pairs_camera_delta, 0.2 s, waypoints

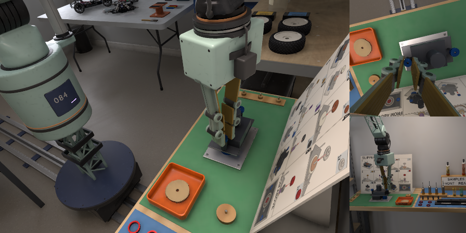R 111 36 515, 15 75 64, 78 -49 39, 19. Camera 475, -15 -75 -65

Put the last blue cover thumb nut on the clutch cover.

position x=+0 y=+1 z=+0 rotation rx=+3.2 ry=+15.8 rz=+13.5 grip=-19
